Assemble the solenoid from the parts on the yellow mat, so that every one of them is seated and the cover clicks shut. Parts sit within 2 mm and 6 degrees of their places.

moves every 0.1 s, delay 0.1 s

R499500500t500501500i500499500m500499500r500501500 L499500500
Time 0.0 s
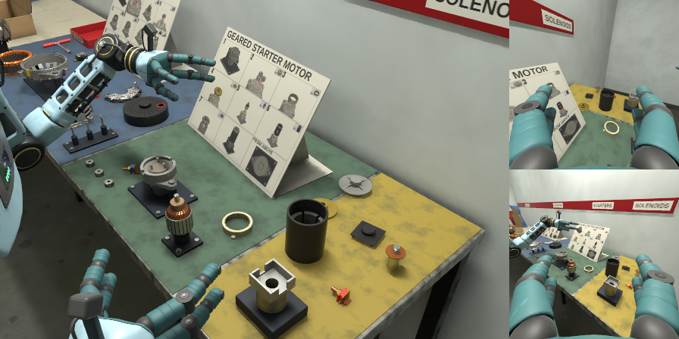C536 R473599333523507597597493477112t519434631i519566631m481566631r481434631e400637301 L466603474587507451452492413112t519566631i519434631m481434631r481566631e365641467

R504501504499500501500t500512500i500488500m500488500r500512500
R511503510497500502500
R520507516494501504500t500511500i500489500m500489500r500511500
R526512520492501506500t500511499i500490499m500490499r500510499
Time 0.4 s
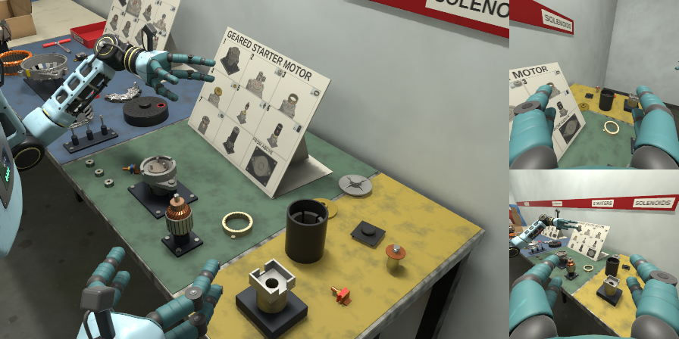C536 R476600336523510597597494478094t519445631i519556632m481556632r481444632e402637300 L466603474587507451452492413112t519566631i519434631m481434631r481566631e365641466

R530517524489502508500t500511500i500489500m500489500r500511500
R533521527485503510500t500511500i500489500m500489500r500511500
R536524530482504512500t500512500i500489500m500489500r500511500
R539526532480505513500t500511500i500489500m500489500r500511500
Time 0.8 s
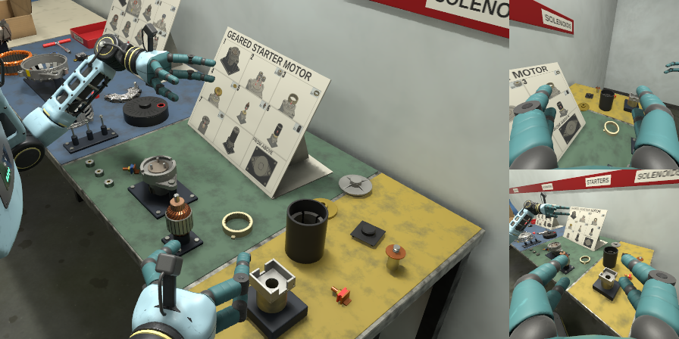C536 R487607345522526594597502477070t519458631i519544631m481544631r481456631e410635293 L466603474587507451452492413112t519566631i519434631m481434631r481566631e365641466

R540528533478506514500t500505500i500490500m500490500r500510500
R540528534476508514500t500504500i500495500m500495500r500505500
R540528534475509514500t500501500i500499500m500499500r500501500 L499499500
R540528535475510514500t500509498i500489498m500489498r500511498
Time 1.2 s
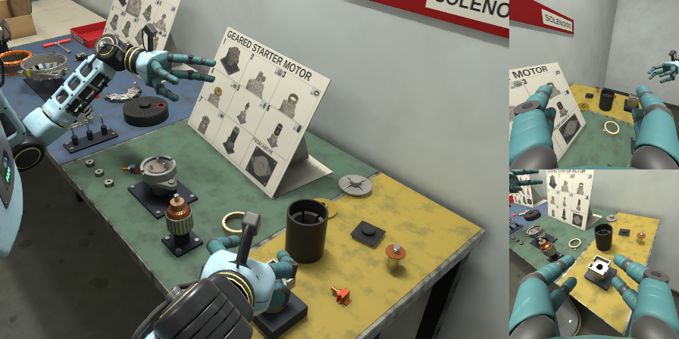C536 R502618358520555581594512469052t519467631i519534631m481534631r481466631e429626282 L466603474587507451452492413112t519566631i519434631m481434631r481566631e365641466

R540529532475511513500t500502499i500497499m500497499r500503499e574449500
R539529527475512512500t500508499i500487498m500487498r500513498e567473525
R539529526476512510500t500496501i500503501m500503501r500497501e559498548
R539529529476512509500t500496501i500504501m500504501r500496501e554508563
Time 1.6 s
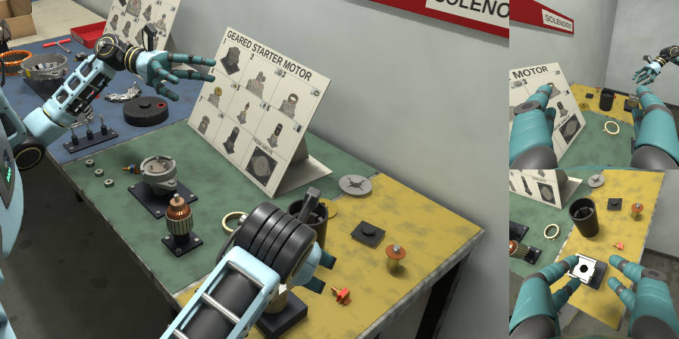C536 R517630369516580557587516454037t519473630i519526630m481526630r481474630e456610282 L466603474587507451452492413112t519566631i519434631m481434631r481566631e365641467

R538529532477511508500e548507569
R536528531478511506500
R532526529481510505500
R529525525484508503500
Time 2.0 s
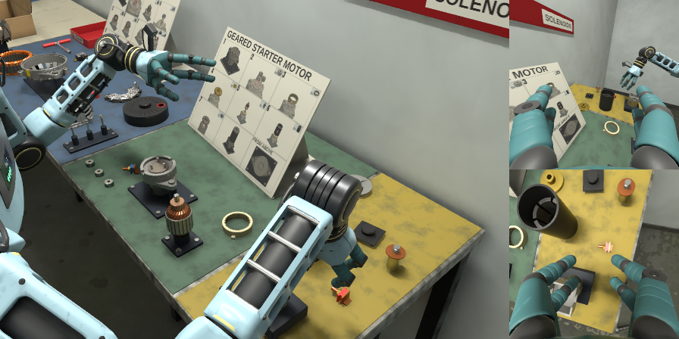C536 R531642379512594531579510439048t519468631i519532631m481532631r481469631e473612306 L466603474587508451452492413112t519566631i519434631m481434631r481566631e364641466

R525524521487507502500
R521523517489505501500
R515522513492504500500
R509521508494503500500
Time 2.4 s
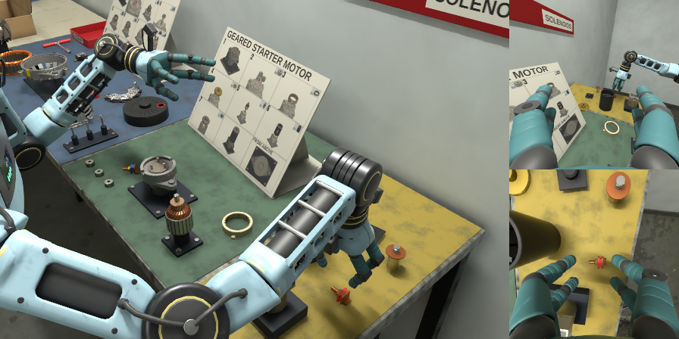C536 R540651387509599514573503432048t519468631i519532631m481532631r481468631e480609325 L466603474587507451452492413112t519566631i519434631m481434631r481566631e364641466

R504518504
R501513501
R499509500
R499505499
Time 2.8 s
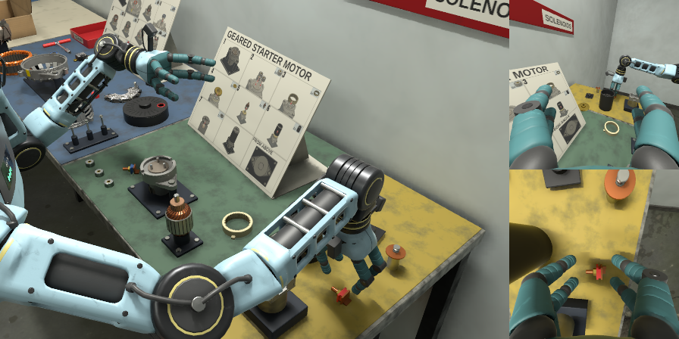C536 R542657388509599510572500431048t519468631i519532631m481532631r481468631e480609331 L466603474587507451452492413112t519566631i519434631m481434631r481566631e364641466

R499503499
hold
hold
hold
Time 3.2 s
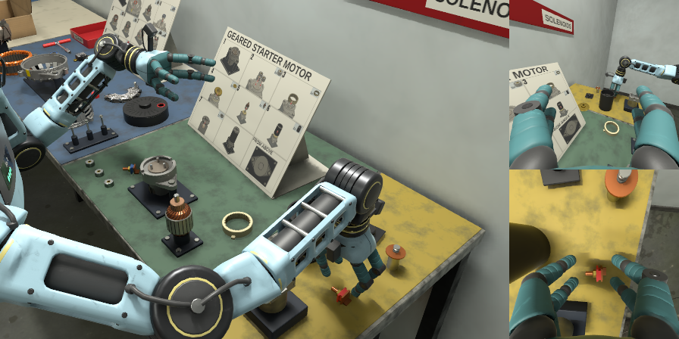C536 R542659388510599510572500431048t519468631i519532631m481532631r481468631e480609331 L466603474587507451452492413112t519566631i519434631m481434631r481566631e364641466

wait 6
R498499499
R498498499
hold
hold
hold
R499506499
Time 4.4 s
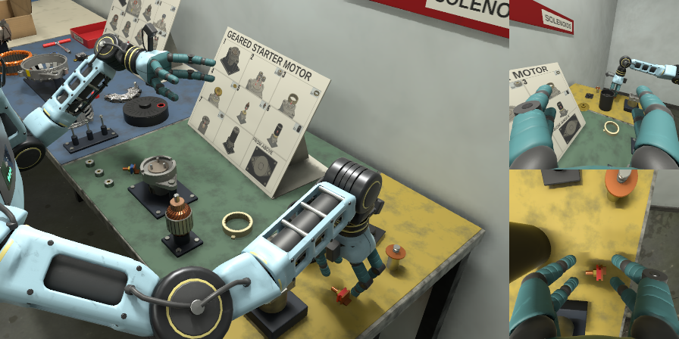C536 R542658388510599510572500431048t519468631i519532631m481532631r481468631e480609330 L466603474587507451452492413112t519566631i519434631m481434631r481566631e364641466

R499512500
R499514500
R499513500499500500500
R499511499
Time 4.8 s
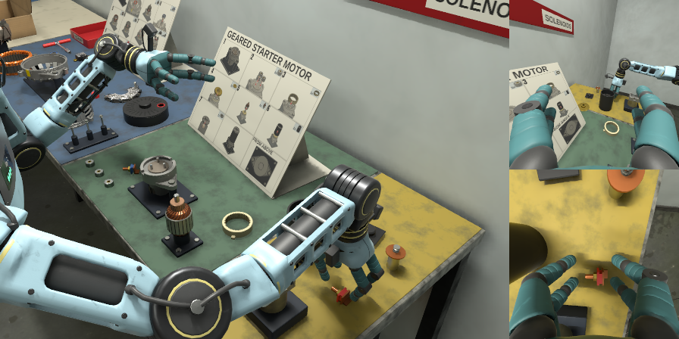C536 R542662388509599510572500430048t519468631i519532631m481532631r481468631e480610331 L466603474587507451452492413112t519566631i519434631m481434631r481566631e364641466

R499509500
R499505500
R499502499
hold
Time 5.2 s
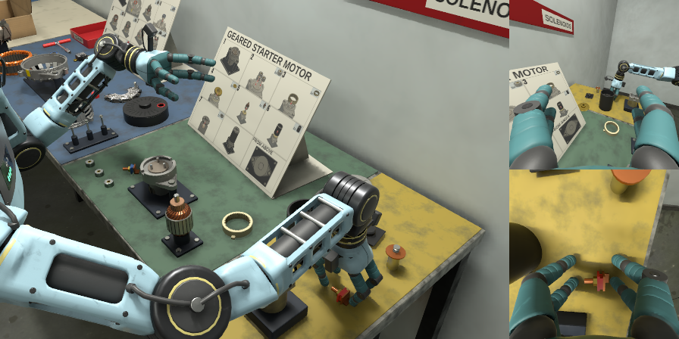C536 R542665388509599509572500430048t519468631i519532631m481532631r481468631e479611332 L466603474587507451452492413112t519566631i519434631m481434631r481566631e364641466

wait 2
Rm500488500r500511500
Rm500483496r500517496
Rm500483496r500517496
Rm500483495r500517495
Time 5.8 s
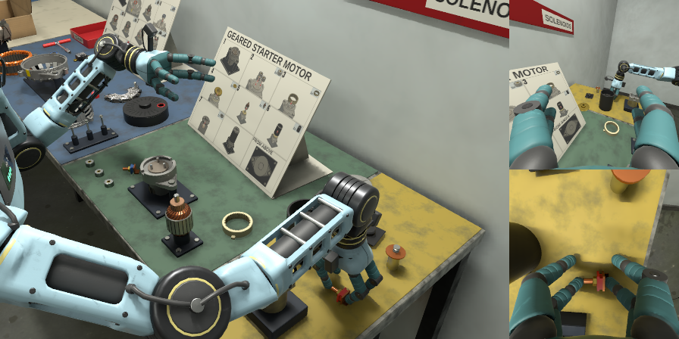C536 R542666388509599509572500430048t519468631i519532631m481522630r481478630e479611332 L466603474587507451452492413112t519566631i519434631m481434631r481566631e364641466

Rm500483494r500517494
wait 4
R499492500
R499483500
R499474499
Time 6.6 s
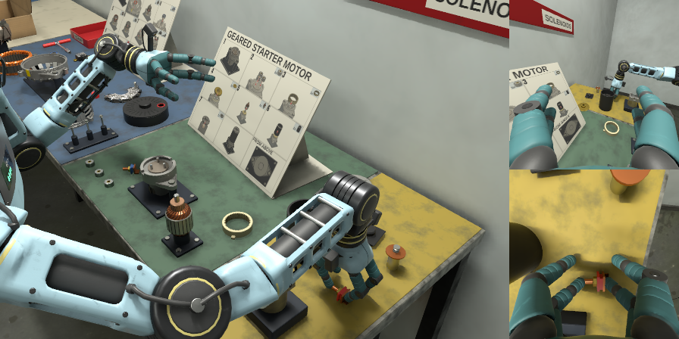C536 R542664388509599509572500430048t519468631i519532631m481521630r481479630e479611332 L466603474587507451452492413112t519566631i519434631m481434631r481566631e364641466

R499472499
R499479499
hold
hold
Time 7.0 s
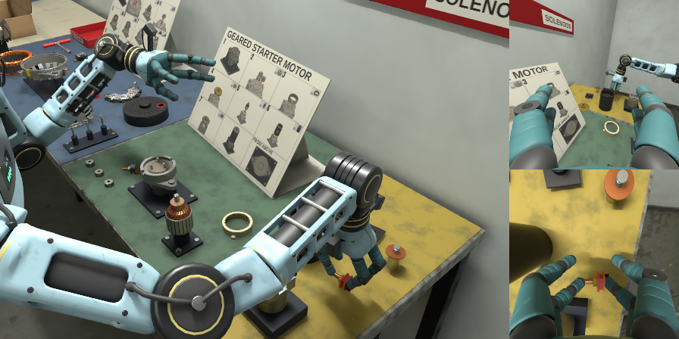C536 R542656388510599509572500430048t519468631i519532631m481521630r481479630e481608331 L466603474587507451452492413112t519566631i519434631m481434631r481566631e364641466

hold
R500494499501507501500e499501505
R501489498501514502500
R501485496501521503500
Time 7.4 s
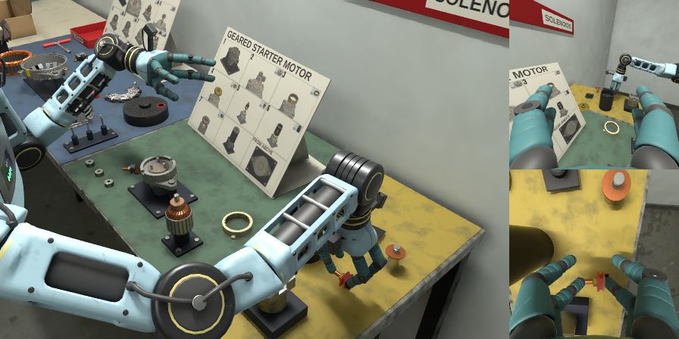C536 R542654388509599510568501427048t519468631i519532631m481521630r481479630e481608331 L466603474587507451452492413112t519566631i519434631m481434631r481566631e364641466

R502484495500525504500
R501482495500530504500
R500482495500533504500
R498483493500535504500
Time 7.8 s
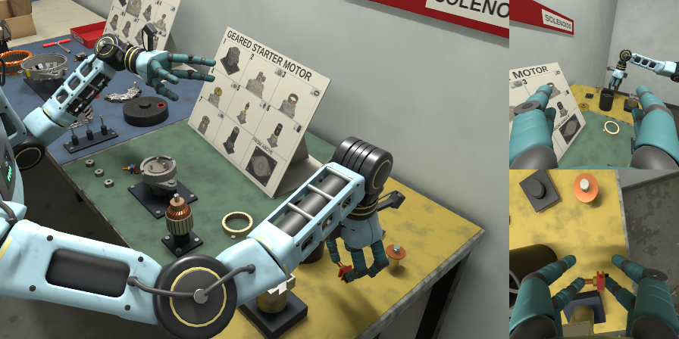C536 R543649387507599507541504409048t519468631i519532631m481521630r481479630e481606333 L466603474587507451452492413112t519566631i519434631m481434631r481566631e364641466

R497485492500535504500
R495486491500535504500
R494487491500535504500
R492488490499535504500e502496496
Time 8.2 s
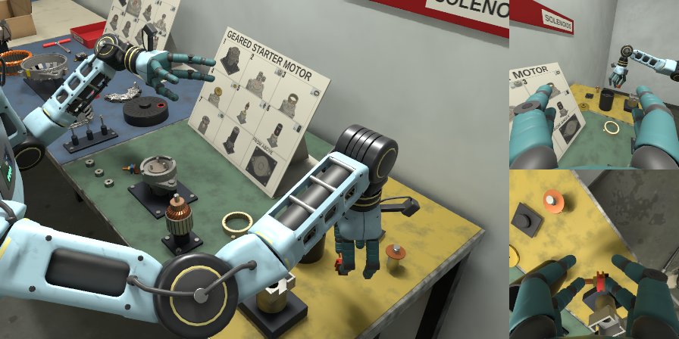C536 R542643384505600505497505400048t519468631i519532631m481521630r481479630e482605333 L466603474587507451452492413112t519566631i519434631m481434631r481566631e364641466

R490490489499535504500e503494492
R488491489498535504500e503492488
R487492489498536504500e502493487
R486493489498536504500e502492485
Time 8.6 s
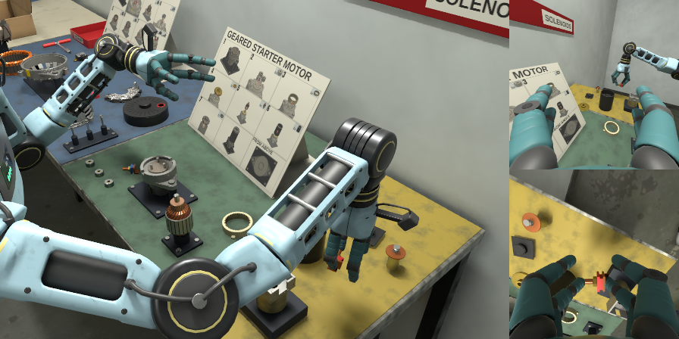C536 R538640380502600502453503412048t519468631i519532631m481521630r481479630e482604329 L466603474587507451452492413112t519566631i519434631m481434631r481566631e364641466

R485493490498535503500e502489483
R485494490498535503500e502486482
R484495490498535503500e502484481
R483496490497536503500e501485482
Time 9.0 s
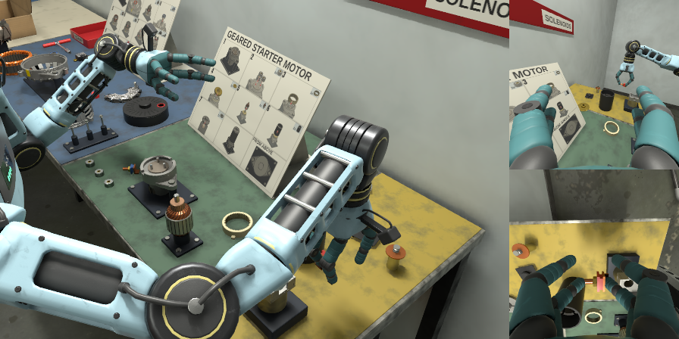C536 R533638377499600499419499441048t519468631i519532631m481521630r481479630e483600323 L466603474587507451452492413112t519566631i519434631m481434631r481566631e364641466

R482497490497536503500e500490485
R482497491497535502500e500491487
R482498492497535502500e499490486
R481498492496535502500e499491488
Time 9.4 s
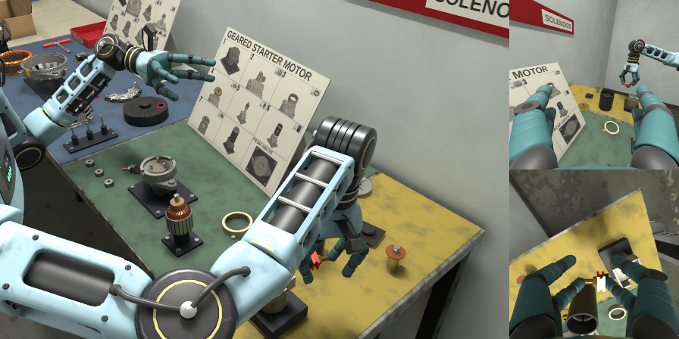C536 R527637373496600496402495483048t519468631i519532631m481521630r481479630e483596316 L466603474587507451452492413112t519566631i519434631m481434631r481566631e364641466

R481498493496536502500e499493490
R481498493495536501500e498492489
R480499494495535501500e498494490
R479499494495534501500e497496490
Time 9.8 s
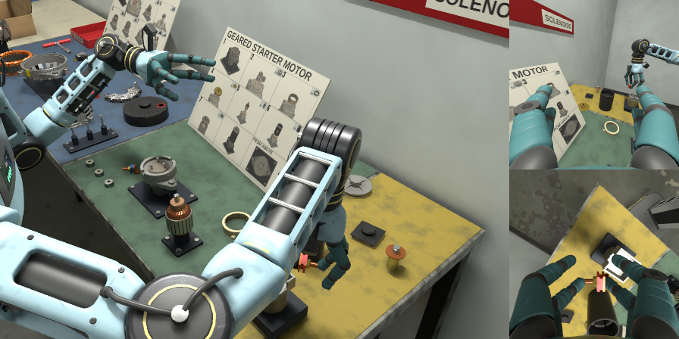C536 R520636371493600493404495528048t519468631i519532631m481521630r481479630e483593311 L466603474587507451452492413112t519566631i519434631m481434631r481566631e364641466

R479499494496533501500e498494491
R481501494496531501500e498493491
R482503495496527500500e498497493
R486507496496521500500
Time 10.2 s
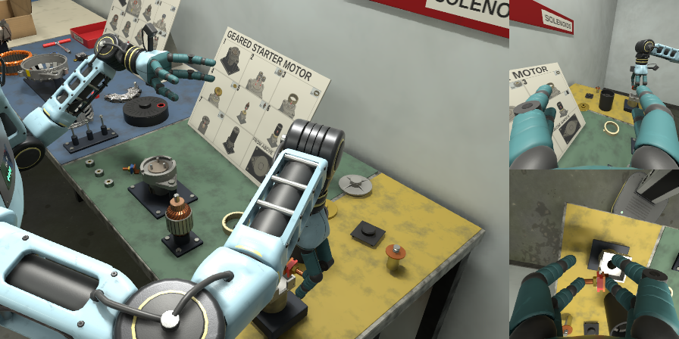C536 R513637369490599492423497564048t519468631i519532631m481521630r481479630e482591307 L466603474587507451452492413112t519566631i519434631m481434631r481566631e364641466

R491510498497514500500
R495511499499508501500
R498509500
R499506499
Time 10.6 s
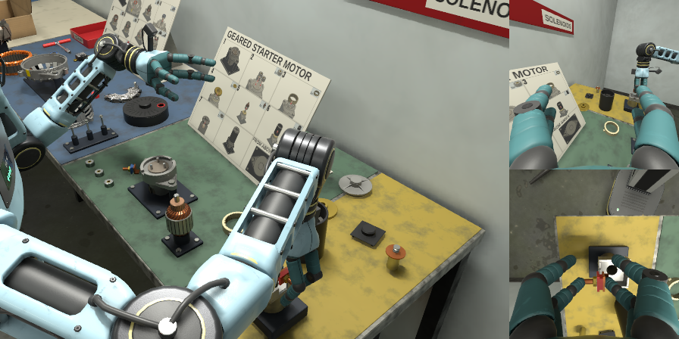C536 R510640368488599490436500576048t519468631i519532631m481521630r481479630e481592306 L466603474587507451452492413112t519566631i519434631m481434631r481566631e364641466

hold
R499501499
R499500500
hold
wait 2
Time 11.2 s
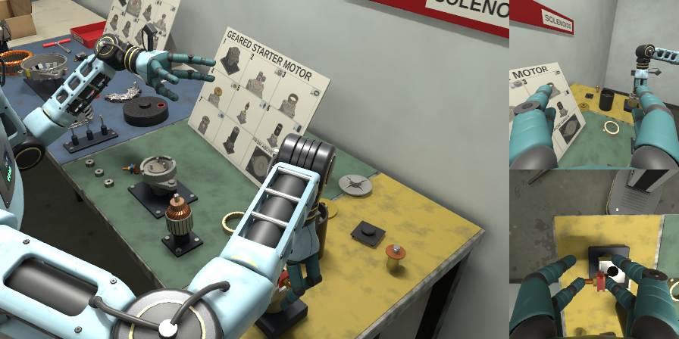C536 R510641368487599491436499577048t519468631i519532631m481521630r481479630e481592306 L466603474587507451452492413112t519566631i519434631m481434631r481566631e364641466

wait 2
R498501500499500499500
R498502500
R498503500
R499504500
R499506500
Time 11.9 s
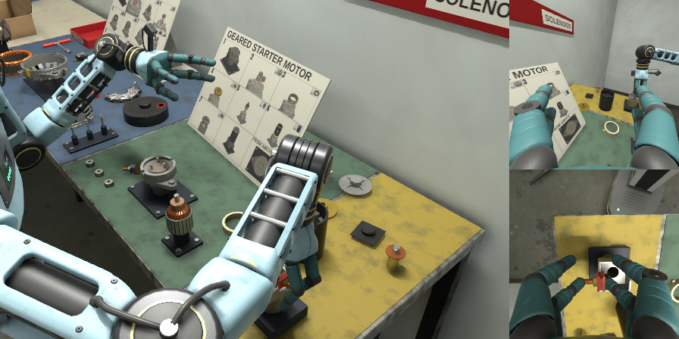C536 R510642368488599490436500577048t519468631i519532631m481521630r481479630e481593306 L466603474587507451452492413112t519566631i519434631m481434631r481566631e364641466

R499508500
R499507500
hold
hold
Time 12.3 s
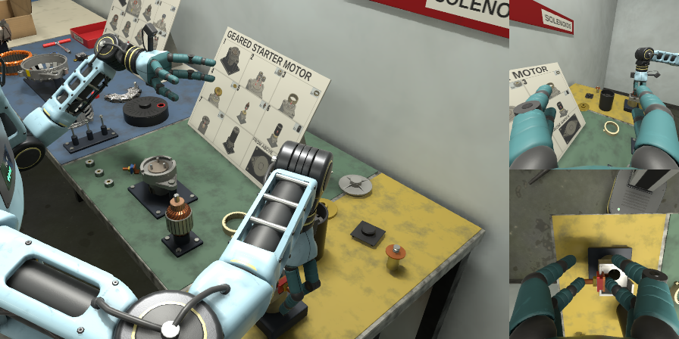C536 R510645368488599490436500577048t519468631i519532631m481521630r481479630e481593306 L466603474587507451452492413112t519566631i519434631m481434631r481566631e364641466

hold
R499502499
R499505500
R499507500
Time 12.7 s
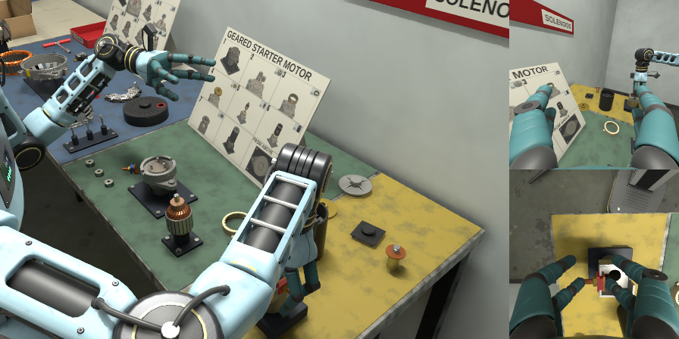C536 R510646368488599490436500577048t519468631i519532631m481521630r481479630e481594306 L466603474587507451452492413112t519566631i519434631m481434631r481566631e364641466

R499506500
hold
hold
hold
Rm500505500r500495500
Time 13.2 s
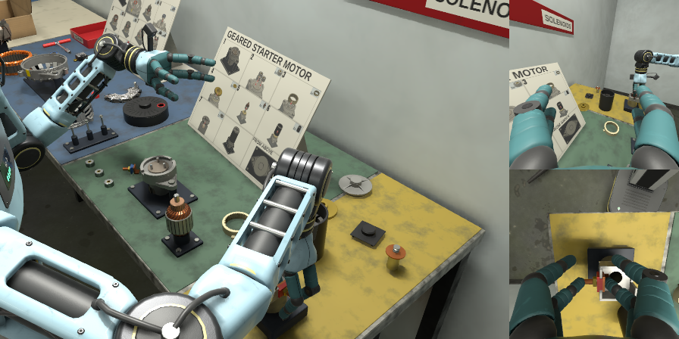C536 R510648368488599490436500577048t519468631i519532631m481521630r481479630e481594306 L466603474587507451452492413112t519566631i519434631m481434631r481566631e364641466

Rm500512500r500488500
hold
Rm500512499r500488499
Rm500504500r500496500
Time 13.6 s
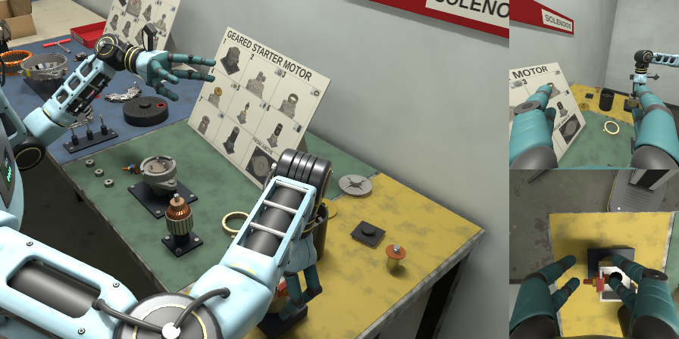C536 R510648368488599490436500577048t519468631i519532631m481530630r481469630e481594306 L466603474587507451452492413112t519566631i519434631m481434631r481566631e364641466

Rm500499500r500501500
hold
hold
hold
hold
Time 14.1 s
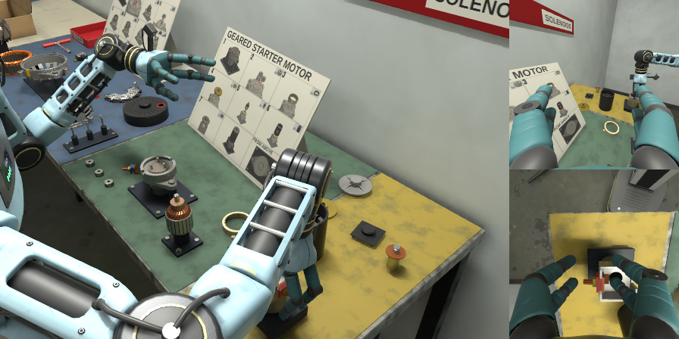C536 R510648368488599490436500577048t519468631i519532631m481531630r481468630e481594306 L466603474587507451452492413112t519566631i519434631m481434631r481566631e364641466

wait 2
R499488499
R498477498500499500500
R497474497501493499500
R496478495503486498500m500500501
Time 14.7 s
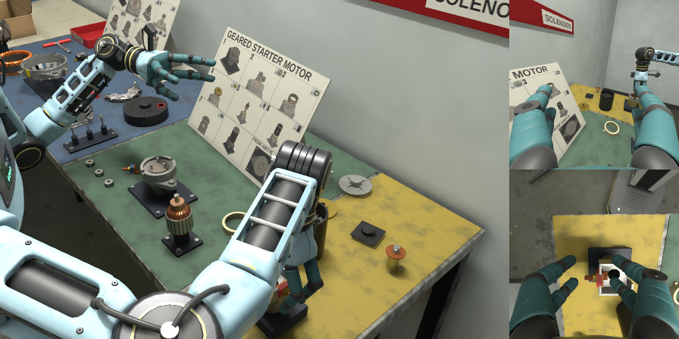C536 R510643368489599490435500576048t519468631i519532631m481531630r481468630e481593306 L466603474587507451452492413112t519566631i519434631m481434631r481566631e364641466

R494483493504479496500r500501501
R493484491504474496500
R492485488504470495500
R491486487504468494500
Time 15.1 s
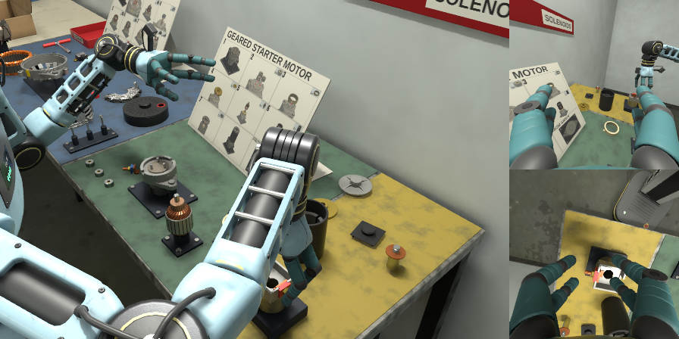C536 R508636365496600492417501555048t519468631i519532631m481531631r481469631e479590301 L466603474587507451452492413112t519566631i519434631m481434631r481566631e364641466

R489488486503469494500
R489490486502471494500
R489491486501475495500
R490492487500480496500
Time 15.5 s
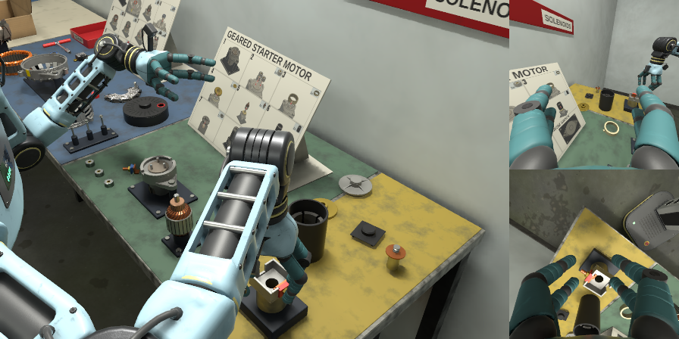C536 R505632360506600497402507520048t519468631i519532631m481531631r481469631e475588293 L466603474587507451452492413112t519566631i519434631m481434631r481566631e364641466

R493495491500488498500
hold
hold
hold
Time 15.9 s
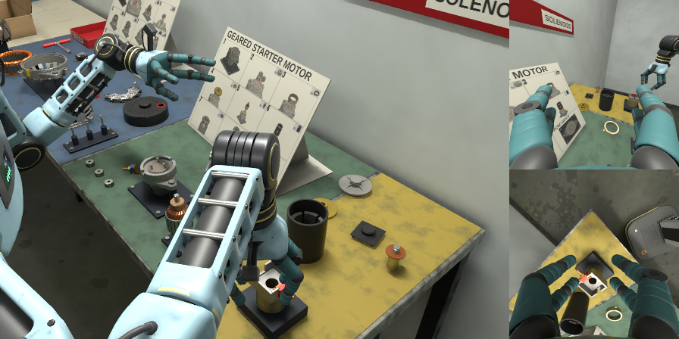C536 R503631357509600498401509505048t519468631i519532631m481531631r481469631e471586288 L466603474587507451452492413112t519566631i519434631m481434631r481566631e365641467

hold
hold
B500495504
B499487510
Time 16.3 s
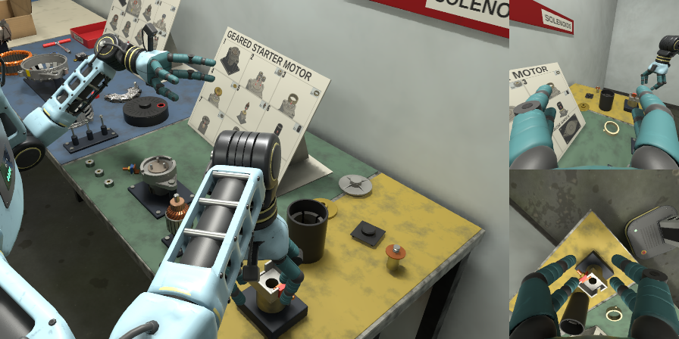C536 R504631358509600498401509506048t519468631i519532631m481531631r481469631e471586288 L466603474587507451452492413112t519566631i519434631m481434631r481566631e365641467

B498478517
B497469523
B497461529
B497453535
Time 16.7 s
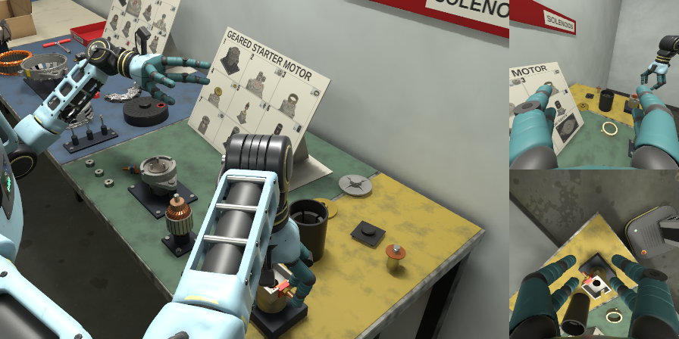C536 R508631355509600498400509500048t519468631i519532631m481531631r481469631e478586284 L464603469590507456457492410112t519566631i519434631m481434631r481566631e363641457

B497447540
B496443544
B496439547
B496436549
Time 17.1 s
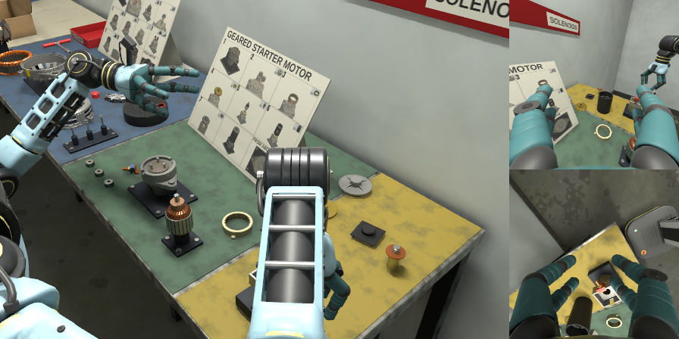C536 R519631349509600500401509487048t519468631i519532631m481531631r481469631e497586276 L461603457594507468468492405112t519566631i519434631m481434631r481566631e362641434

B497434549
B497435549
B496436548
R499499500 B496439546
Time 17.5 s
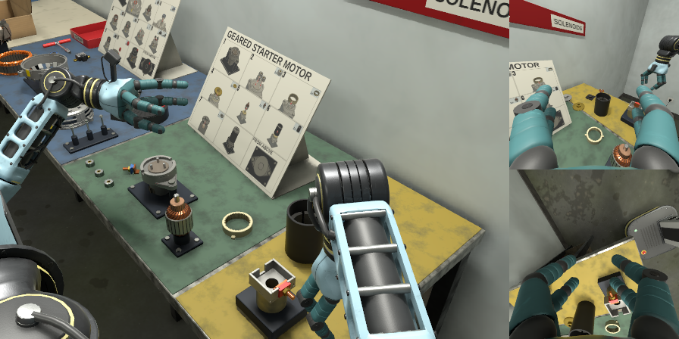C536 R533631344509600501404509473048t519468631i519532631m481531631r481469631e523586268 L460603442598507483483492402112t519566631i519434631m481434631r481566631e365641405

B497444543
B497449539
B497455534
B497463529
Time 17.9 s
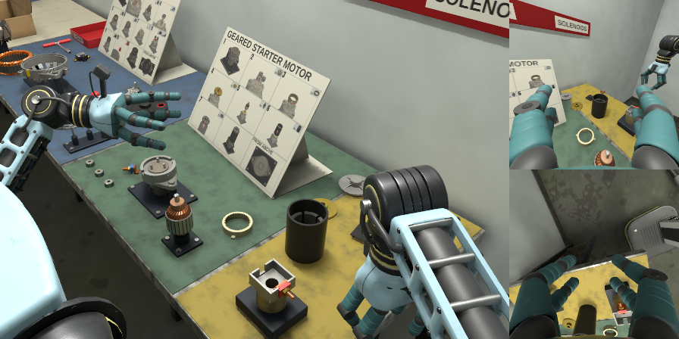C536 R545631341509600502409509461048t519468631i519532631m481531631r481469631e545586265 L460603429600507495496492400112t519566631i519434631m481434631r481566631e371641380

B498471522
B498479515
B499489509
hold
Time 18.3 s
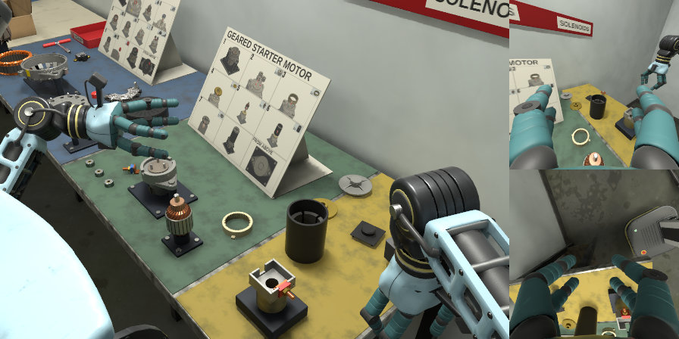C536 R552631341509600503411509455048t519468631i519532631m481531631r481469631e558586265 L461603423600508501502492400112t519566631i519434631m481434631r481566631e376641366

hold
hold
hold
hold
